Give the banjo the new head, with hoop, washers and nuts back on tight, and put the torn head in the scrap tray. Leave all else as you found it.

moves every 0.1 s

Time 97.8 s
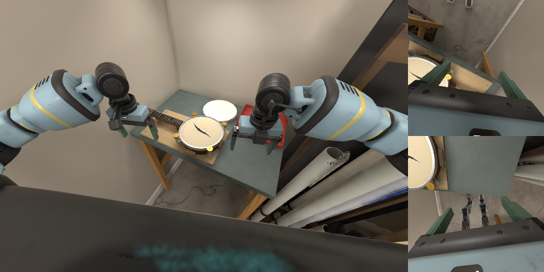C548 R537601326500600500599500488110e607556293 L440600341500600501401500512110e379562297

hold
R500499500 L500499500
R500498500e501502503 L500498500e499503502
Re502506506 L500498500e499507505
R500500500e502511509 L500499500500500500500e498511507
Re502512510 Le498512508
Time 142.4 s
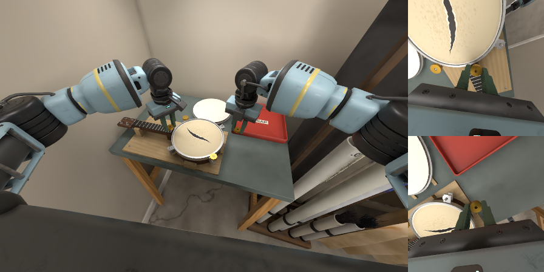C548 R532604351500600500580500440025e586547298 L463604358500600499421499439025e403555310

R524500473499544501500 L498501534501544500500e518495508
R523500474500543501500 L498499535501543499500e520494508
R522502474500543500500 L497500533500543500500e523495508
R520506477499543500500 L497502531500543500500e524496507
R515518484499544500500 L498513525500545500500e521504504
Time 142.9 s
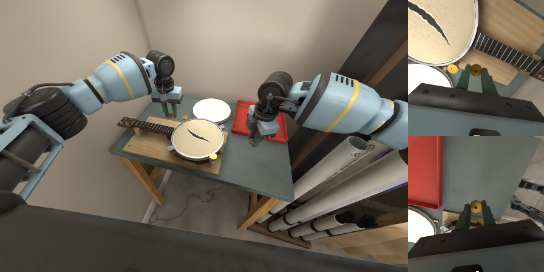C548 R544606338500600500512500401025e604548290 L462604376500600500401500516025e415553314

R509531491499546500500 L499526518500547500500
R504536496500550500500 L499532511500549500500
R501534499500553500500 L500531505501553499500
R500529499500542500500 L500528500501543499500
R500523500500521500500 L499523499500521500500
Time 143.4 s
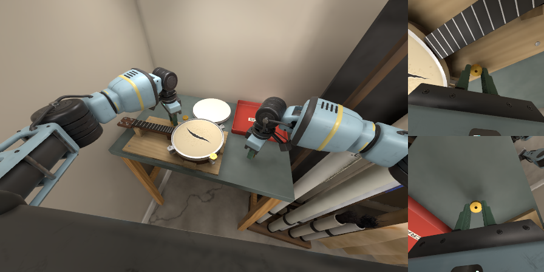C548 R546623336500600499437499422025e606558287 L461619380500600500443500582025e421560315

R500516501 L500516500
R500511500 L500511500
R500507500 L500507500
R500504500 L500504499
R500503500500500500517 L500504499500500500517
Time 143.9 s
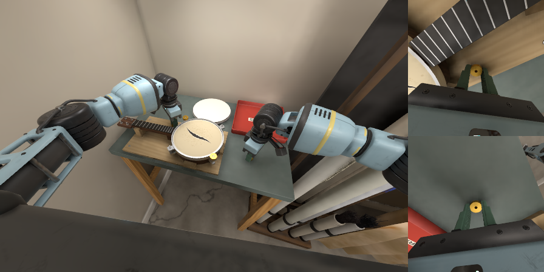C548 R546628336500600500433500425025e605561288 L461624380500600501447499585025e422562315

hold
hold
hold
hold
hold
hold
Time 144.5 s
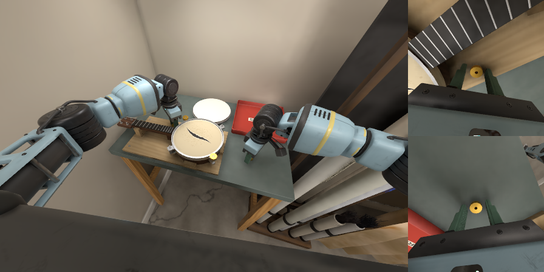C548 R546629336500600500433500425042e605561287 L461625380500600500447500585042e422563314

R500491500 L500491500
R500480500500503500500 L500481500500504500500
R500471500501518500500 L500479500500520500500e497486502
R499466499500534500500 L500483500500538500500
R496461499500541500500 L500481501500546499500
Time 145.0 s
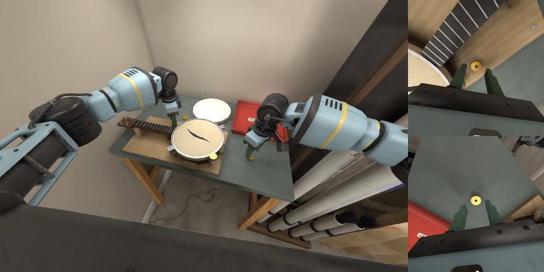C548 R546618336500600500416500445042e606557287 L461617380500600500474500596042e421558315

R491459498500542500500 L500477500499547499500
R476470494499542500500 L502475500499547500500
R462485491499542500500 L506475499500548500500e503485502
R455494490500542500500 L514481499500548500500e507487502
R454496490500543500500 L520486499500547500500e513490503
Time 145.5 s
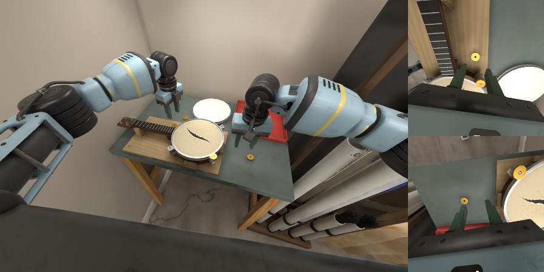C548 R534605333500600500401500514042e598552293 L463606380500600500552500586042e422552316

R454498488500543500500 L524492497500547500500e517495503
R455496489500543500500 L524493498500548499500e517496502
R458498490500542501500 L520497498500548499500e516497503
R464499491500540501500 L515499498500544500500
R478498495500525500500 L509497500500527500500
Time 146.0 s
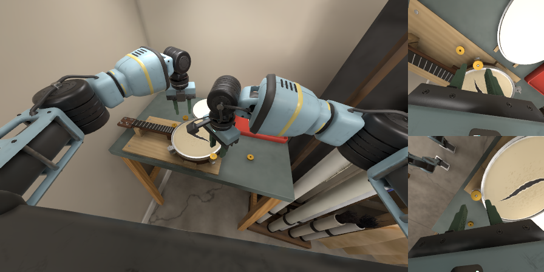C548 R508603326500600500446500584042e581553299 L476602379500600500600500506042e430549317

R493500498500509500500 L503500500500510500500
hold
hold
hold
hold
hold
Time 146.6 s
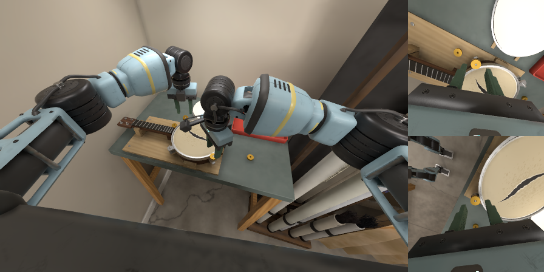C548 R507603326500600500453500588042e579553299 L476602379500600500600500497042e431549317

hold
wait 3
R500508500499500500495 L500507500500500500495
R501516499499499500500 L500514500
R501518499 L500518500
R500515500 L500516500
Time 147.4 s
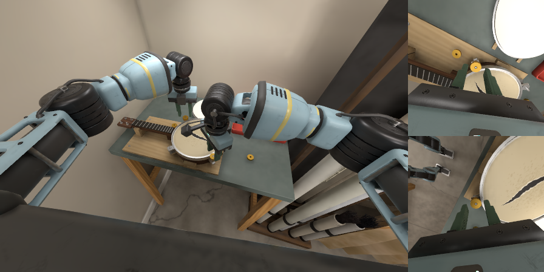C548 R507608325500600500452500588037e579556299 L476607379500600500600500497037e431552317

R500511500 L500511500
R500506500500500500463 L500505500500499500463
R500502500
hold
hold
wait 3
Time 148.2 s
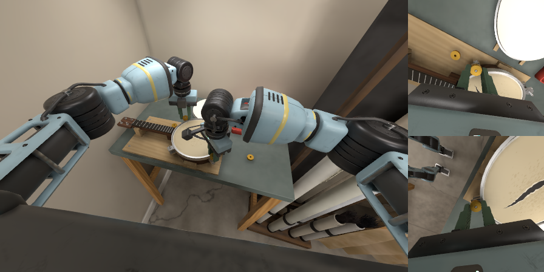C548 R507611325500600499452501588024e579558299 L476610379500600500600500498024e431553317

R500500500500498500500 L500501500500498500500
R500500500500497500500 L500501500500497500500
R500501500500497500500 L500501500500497500500
R500500500500496500500 L500501500500496500500
R500500500500495500500 L500501500500495500500
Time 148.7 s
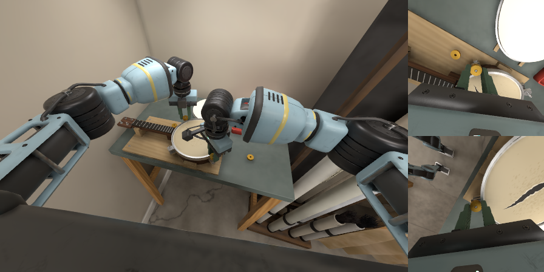C548 R507611325500600499449501586024e579558299 L476610379500600500600500501024e431554317

R500500500500494500500 L500501500500494500500
R500500500500494500500 L500501500500494500500
R500500500500494500500 L500501500500494500500
R500500500500494500500 L500501500500493500500
R500500500500493500500 L500501500500492500500
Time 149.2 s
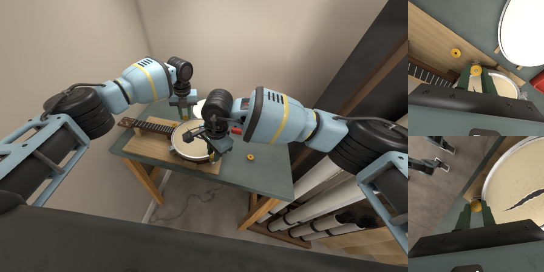C548 R507611325500600499441501580024e579557299 L476610379500600500599500512024e431554317

R500500500500491500500 L500501500500491500500
R500500500500490500500 L500501500500489500500
R500500500500489500500 L500501500500488500500
R500500500500488500500 L500501500500487500500
R500500500500486500500 L500501500500486500500
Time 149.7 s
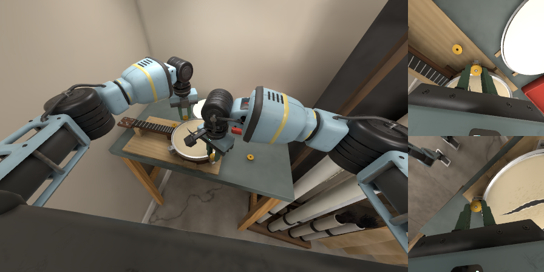C548 R507611325500600499426501568024e579557299 L476610379500600500595500530024e431554317

R500501500500485500500 L500501500500486500500
R500501500500486500500 L500501500500485500500e500497500
R500501500500486500500 L500501500500485500500
R500501500500486500500 L500501500500485500500
R500501500500485500500 L500501500500485500500
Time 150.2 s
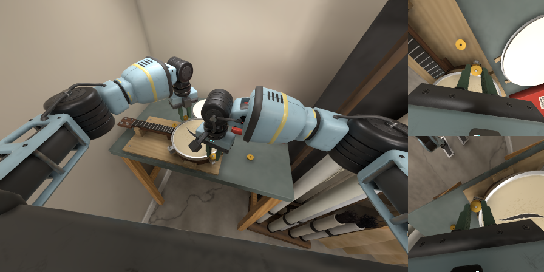C548 R507611326500600500411501545024e579557299 L476610379500600500584500555024e431554317

R500501500500480500500 L500501500500479500500
R500501500500472500500 L500501500500471500500
R500500500500461500500 L500501500500460500500
R500500500500452500500 L500501500500451500500
R500500500500447500500 L500501500500447500500e499499500
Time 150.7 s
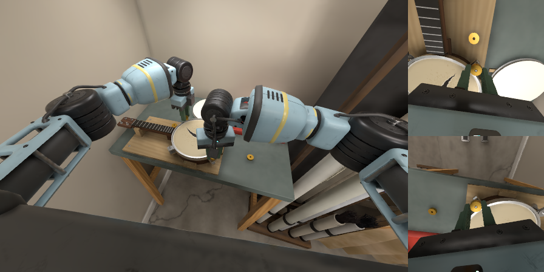C548 R507611325501600500402501478024e579555299 L476610379500600500529500596024e431555317

R500500500500446500500 L500501500500446501500
R500500500500447500500 L500501500500446501500
R500500500500447500500 L500501500500446500500
R500500500500447500500 L500501499500446500500
R500500500500447500500 L500501499500446501500e499500500
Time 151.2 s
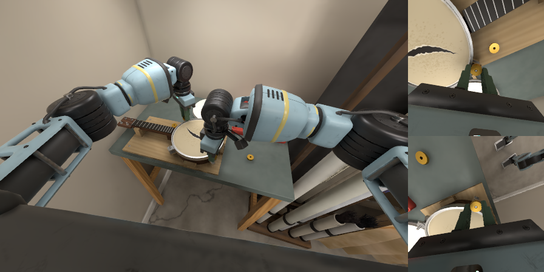C548 R507611325500600500457500410024e579553299 L476610379500600500442500581024e431556317

R500500500500446500500 L500501499500445501500
R499500500500446500500 L500501499500446501500
R499500500500447500500 L500501499500446501500
R499500500500447500500e500494500 L500501499500446501500
R499500500500446500500 L500501499500446501500
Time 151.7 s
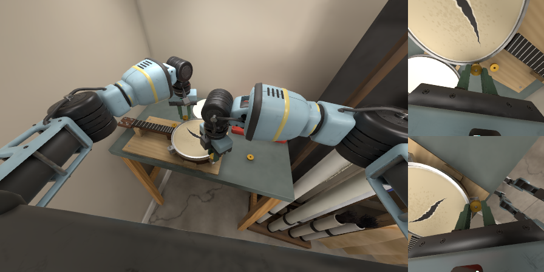C548 R507611325500600500561500421024e580552299 L476610379500600500401500483024e431556317

R499500500500446500500 L500501499500446501500e501500500
R499500500500446500500 L501501499500446501500
R499500500500447500500 L501501499500446501500
R499500500500447500500 L501501499500446500500
R499500500500446500500 L501501499500446500500e501501500
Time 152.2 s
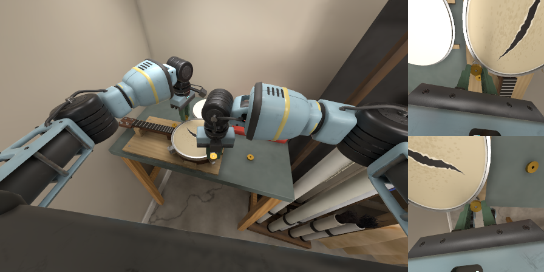C548 R507611325500600500599500510024e580550299 L476610379500600501463500407024e431557316

R499500500500446500500 L501501499500446500500
R499500500501447500500 L501501499500446500500
R499500500501447500500 L501501499500446500500
R499500500500450500500 L501501500500449500500e501501500
R499500500500469500500 L501501500500468500500
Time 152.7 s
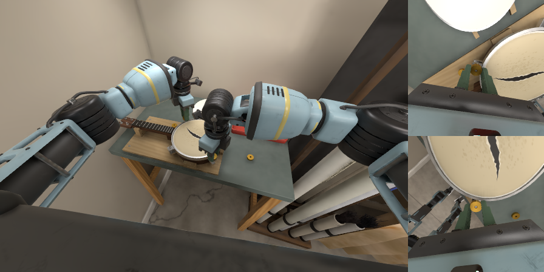C548 R507611325500600500555500583024e580550300 L476610379500600500550500413024e432558316

R499500500500489500500 L501501500500489500500
hold
hold
R499500500500525500510 L501501500500525500510
R499500500500550500507 L501501500500550500507
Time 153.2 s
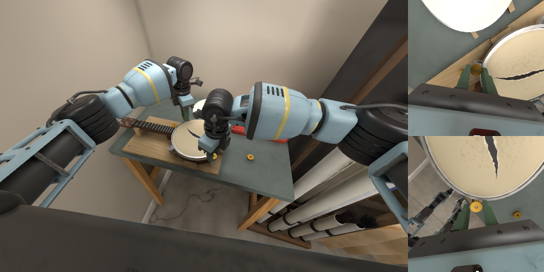C548 R507611325500600500559500581030e580550300 L476609379500600500546500411025e432558316

R500500500500559500500 L501501500500559500500
R501501500500559500500 L500499500500559499500
R500501500500559500500e500499500 L499499500500559499500e498495501
R500500501500559501500 L499500500500559500500
R500500501500559501500 L499500500500559500500
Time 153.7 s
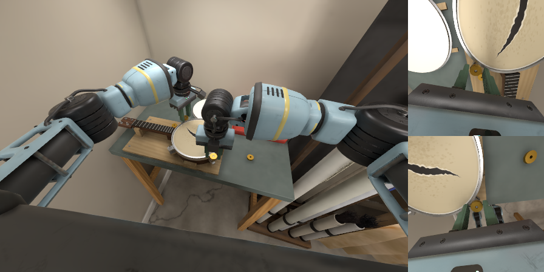C548 R507611326500600500596500473031e580550300 L476610379500600501432500426031e431557317

R500502500500559500500 L500501500499559500500
R500500500500559500500 L500501500499559500500e500496501
R500500500500559500500 L500500500500559500500
R500501500500559500500 L499500500500558499500
R500500500500558500500 L500500500499558499500
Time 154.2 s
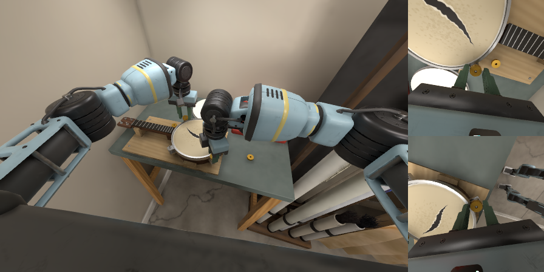C548 R507611326501600500519500402031e579552299 L476610379500600500404500527031e430556317

R500500500500558501500 L500501500499559500500e501496500
R500500500500559501500e500500500 L501500500500559500500
R500500500500559500500 L500499500500559500500
R500500500500559500500 L500500500500559499500
R500501499500559500500 L500501500500559499500
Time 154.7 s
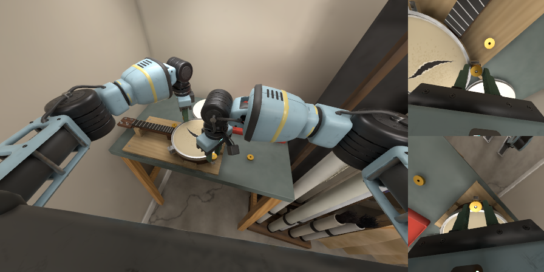C548 R507611326500600500427500431031e579553299 L476610379500600500471500596031e431555317

R500500500500559500500 L500500500500559500500
R500500500500559500500 L500499500500559500500e501496500
R500500500500559501500 L500500500500559500500
R500500500500558501500 L500500500500558500500
R500501500499558500500 L500501500499558500500
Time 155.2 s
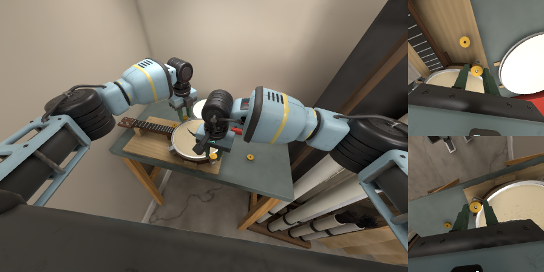C548 R507611326500600500410500544031e580556299 L476610379500600500580500560031e431555317

R500500500499559500500 L500500501499559499500e500496501
R500500500500559500500 L500500500500559499500
R500500500500559500500e500503500 L499500500500559500500
R500499500500551500489 L500499500500551500489
R500500500500510500500 L500500500500510500500
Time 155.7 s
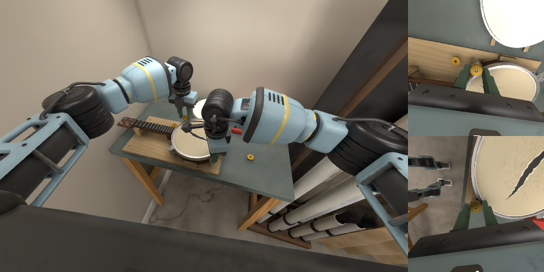C548 R507611325500600500486500599026e579558299 L476610379500600500595500468026e431553317

R500501500500466500500 L500501500500466500500
R500500501500445500500 L500500500500445500500e500500500
R500500501500441500500 L500500500500441500500
R500500501501442500494 L499500500500442501494
R500500501501442500500 L499500500500442501500
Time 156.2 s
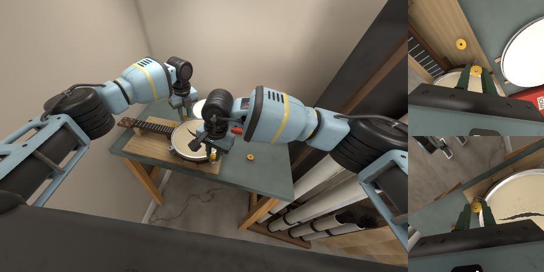C548 R507611325500600499414500550025e579556299 L476610379500600500584500554025e431554317

R500500501501441500500 L499500500500441501500e499499500
R499500501501441500500 L499500500500441501500
R499500501501442500500 L499500500500442501500
R499500501500442500500 L499500500500442501500
R499500501500441500500 L499500499500441501500e500500499
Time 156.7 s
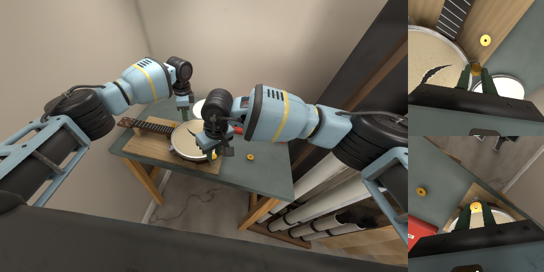C548 R507611325500600499416500446025e579554299 L476609379500600500490500599025e430555317

R499500501501441500500 L499500499500441501500
R499500501501442500500 L499500499500442501500
R499500501501442500500 L499500499500442500500
R499500501501441500500 L499500499500441500500e499500500
R499500501500441500500 L499500499500441501500
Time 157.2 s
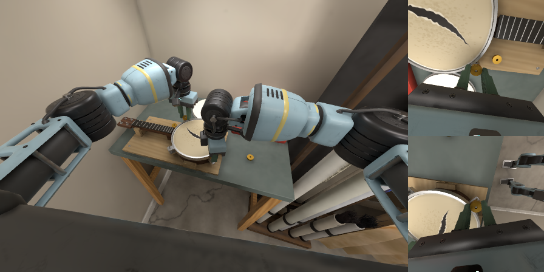C548 R507611325501600500511500401025e579552299 L476610379500600501406500535025e431556317

R499500501500442501500 L499500499499442501500
R498500501501442501500 L499500498499442500500
R499500500501441500500 L500500498500441500500e499501501
R499500500501441500500 L500500498500441501500
R499500500500441500500 L500500499500442501500
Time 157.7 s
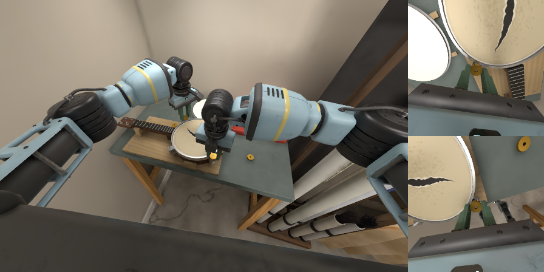C548 R507611325500600500597500475025e580551299 L476610379500600501434500425025e431557316

R499500500500441500500 L500500499499442500500
R499500500500442500500 L500500499500441500500e501501500
R499500500500442500500 L500500499500441500500
R499500500500441500500 L500500499500442500500
R499500500500445500500 L500500499500446500500
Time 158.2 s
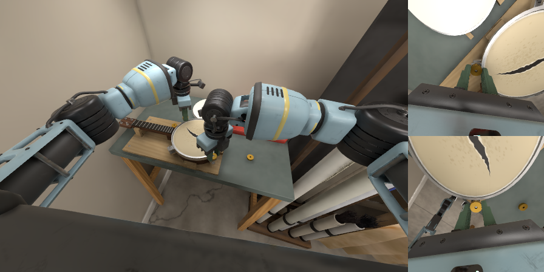C548 R507611326500600500567500575025e579550299 L476610379500600500536500407025e431558316

R499500500500466500500 L500500499500466500500
R499500500500488500500 L500500500500488500500
hold
L500500500500500500500
R499500500500504501510 L500500500500504500510e500496501
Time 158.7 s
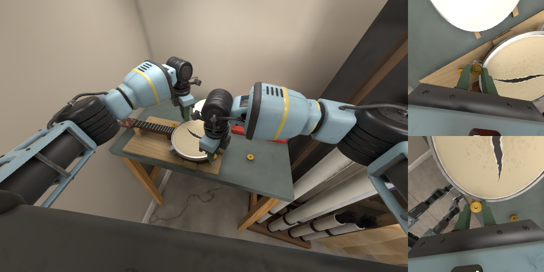C548 R507611326500600500551500586025e579550300 L476610379500600500554500416025e432559316

R499500500500525501506 L500500500500524500506e499495501
R499500500500547500500 L500500500500546500500
R500501500500557500500e501499500 L500500500500556500500
R500500500500558500500 L500500500500558500500
R501500500500558500500 L500500500499559500500
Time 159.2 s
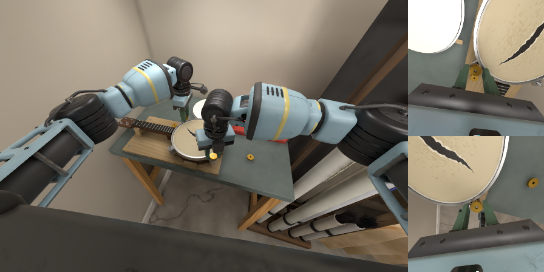C548 R506611325500600500599500514031e579550300 L476610379500600500467500405031e431558316

R500501500500559500500 L500500500499559500500e500496501
R500501500500559500500 L500500500500558499500
R500500500500558501500 L499500500500558499500
R500500500500558501500 L500500500500558500500
R501501500500559500500 L501500500499559500500e502495500
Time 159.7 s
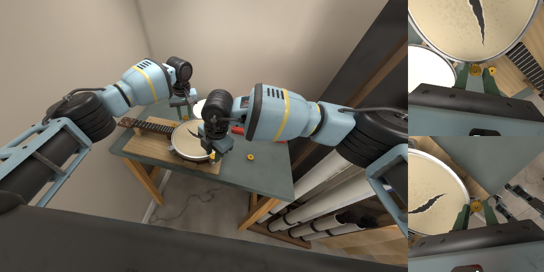C548 R507611325500600500557500418031e580552299 L476610379500600500401500486031e430556316

R500500501500559500500 L501500500499559500500
R500500500500558500500 L500499501500558499500
R500501499499558500500e500501500 L500501500500558499500
R500500500500559501500 L499500500500558500500
R500499501500559500500 L500500500500558500500e500496500
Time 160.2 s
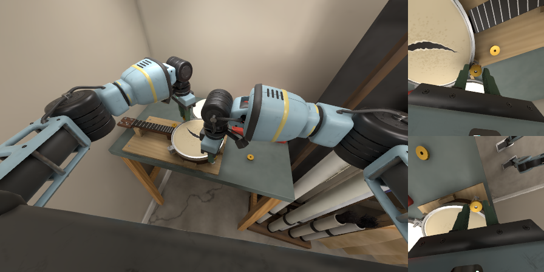C548 R507611325500600500462500407031e579553299 L476609379500600500434500575031e430555317

R500500500500558500500 L500500500500559500500
R499500500500558500500 L500500500500559500500
R500501500500559500500 L500501500500558500500
R500500500500559500500 L500500500500558500500e500497500
R500500500500558500500 L500500500499558500500
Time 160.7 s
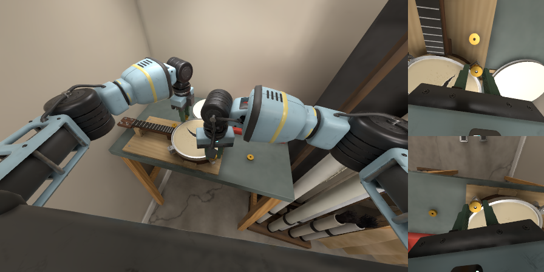C548 R507611326500600500400500492031e579555299 L476610379500600500537500593031e431554317

R500500500500558500500 L500499500499558500500
R500501499500559500500 L500501500500559499500
R500500500500558500500 L500500500500559499500e497497500
R500500500500558500500 L500500500500558500500
R501500500500559500500 L500499500500558500500
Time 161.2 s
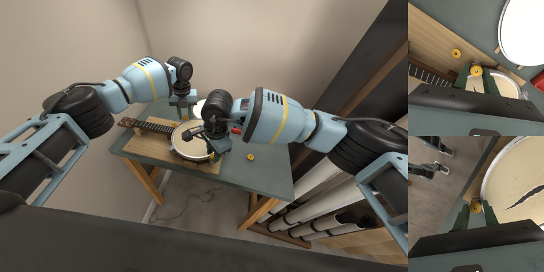C548 R507611325500600500457500590031e579558299 L476610379500600500600500498031e431553317

R500500500500551500489 L500500500500550500489
R500500500500509500500e500497500 L500500500500510500500
R500500501500466500500 L500500500500466500500
R500500501500446500500 L500500500500445500500e499499500
R500500501500441500494 L500500500500441500500
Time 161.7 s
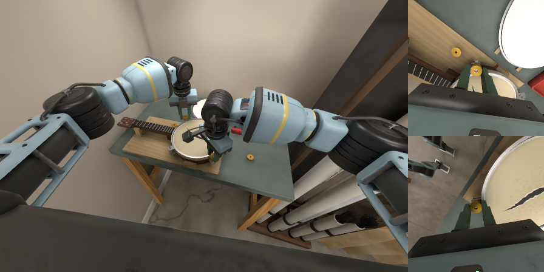C548 R507611325500600499444501583025e579557299 L476610379500600500599500514025e431553317

R500500501500440500500 L499500500500442500495
R499500501501441500500 L499500500500442500500
R499500501501442500500 L499500500500441501500e500499499
R499500501500441500500 L499500500500441501500
R499500501500441500500 L499500500500441501500
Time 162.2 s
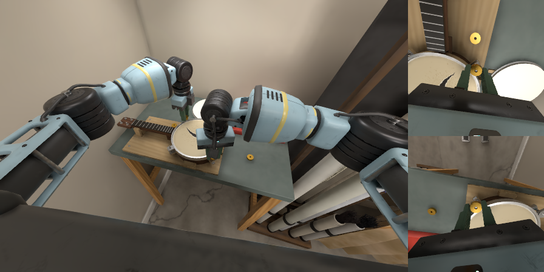C548 R507611325501600499403500476025e579555299 L476610379500600500522500598025e430554317

R499500501501441500500 L499500500500441500500
R499500501501441500500 L499500499500441500500e499500500
R499500501500441500500 L499500499500442501500
R499500501500441500500 L499500499499442501500
R499500501500441500500 L499500499499441500500
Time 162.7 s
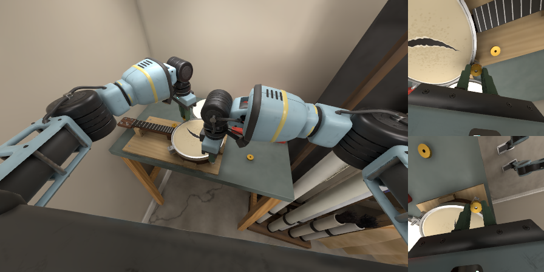C548 R507611325501600500478500403025e579553299 L476610379500600500423500563025e431555317

R499500501500442501500 L499500499500441500500e499500501
R498500501500442501500 L499500499500442500500
R499500501501441500500 L499500499500442500500
R499500501501441500500 L499500499500441501500
R499500501500441500500 L500500499499441501500e502500499
